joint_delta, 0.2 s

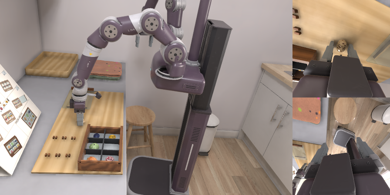R joints 47 5 13 133 0 28 8, 237 -378 1075, 0 0 -100, -83 -56 0, 94. L joints 10 46 48 64 0 22 8, 461 256 827, 0 0 -100, 31 -95 0, 46. Torso joints 800. Base. Camera 118 1144 1488, 3 -88 -47, -99 -10 12

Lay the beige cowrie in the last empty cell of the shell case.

L501504501498499494503500 B500500500
